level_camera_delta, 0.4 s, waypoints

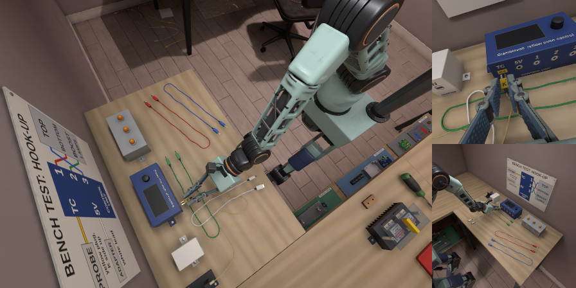R -36 683 76, -68 61 -42, -53 0 85, 15. Camera 744, 7 93 37, 100 -7 0

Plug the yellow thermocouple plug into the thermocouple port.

R488500492500500500493
